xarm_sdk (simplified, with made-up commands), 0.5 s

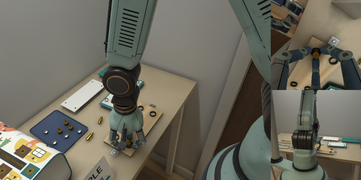R 284 113 29, -1 0 -100, 98 18 -1, 24, tips 0 -20 147, 17 10 147, -18 10 147. Base. Camera 12 346 540, 54 -54 -65, -72 -69 -3
arm.set_servo_cartesian([283.9, 112.9, 28.9, -179.7, 0.0, 100.6])
arm.set_gripper_position(142)
arm.move_thumb(0.0, -19.5, 146.6)
arm.move_index(17.1, 10.3, 147.0)
arm.move_middle(-17.5, 9.8, 146.9)
base.move(0.0, 0.0, 0.0)

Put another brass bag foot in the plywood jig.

arm.set_servo_cartesian([332.3, 134.2, 72.6, -179.4, 0.3, 93.3])
arm.set_gripper_position(140)
arm.move_thumb(0.0, -19.2, 146.8)
arm.move_index(16.7, 10.2, 146.2)
arm.move_middle(-17.2, 9.4, 146.7)
